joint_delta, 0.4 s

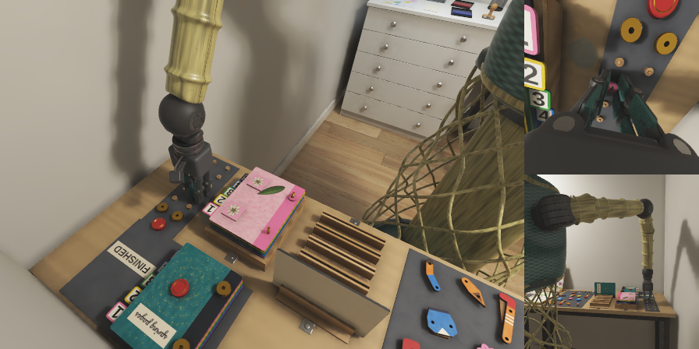R joints 105 14 12 86 -41 -24 -7, 774 -257 828, 0 0 -100, 56 -83 0, 16. Torso joints 845. Base. Camera 834 220 1375, -31 -62 -72, -91 42 3

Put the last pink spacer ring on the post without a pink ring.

R507500500505501498500496 B500500500
